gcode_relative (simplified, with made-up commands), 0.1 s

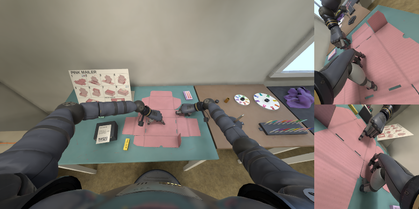R 570 -173 803, 17 19 -97, -1 98 19, 29, tips 16 16 107, 16 77 108, 6 44 74, -10 40 66, -22 39 60. L 484 18 813, 1 -1 -100, -5 100 -1, 71, tips 15 13 122, 15 -102 125, 6 -44 73, -10 -40 65, -22 -39 59. Base. Head 2 52. Camera 123 3 1498, 62 2 -79, 3 -100 0

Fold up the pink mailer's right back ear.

T1 G91 G1 X-0.3 Y1.3 Z3.5
T2 G91 G1 X0.0 Y0.0 Z0.0 A0.0 B0.0 C0.0 S56.5
